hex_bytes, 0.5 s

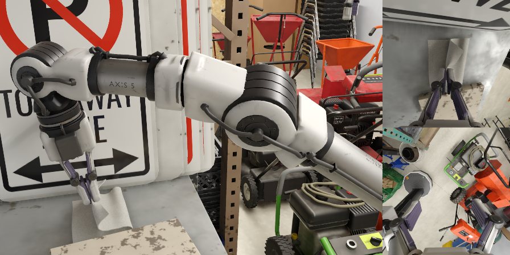R 539 223 1459, 0 100 0, 51 0 86, 96. L -171 374 598, 20 98 6, 94 -20 28, 3. Camera 1675, 0 40 92, 100 0 0

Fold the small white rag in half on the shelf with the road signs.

7F88017FE8008008000017F97A28787EC7FF801F20
